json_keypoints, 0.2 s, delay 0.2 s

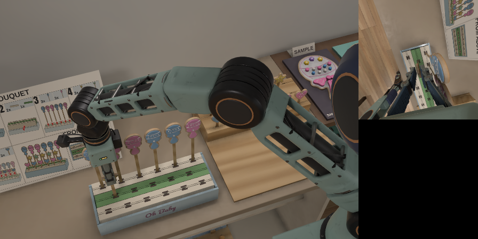R 415 472 188, 4 0 -100, 100 0 4, 15. Base. Camera -210 452 1095, 62 -18 -76, -32 -95 -3
{"arm": {"points": [410.5, 472.3, 307.5, 397.6, 472.1, 187.0, 432.4, 472.2, 188.3]}, "base": [0.0, 0.0, 0.000]}

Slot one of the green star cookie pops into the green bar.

{"arm": {"points": [405.1, 465.4, 347.0, 392.2, 465.3, 226.5, 427.0, 465.3, 227.8]}, "base": [-0.1, 0.0, 0.000]}
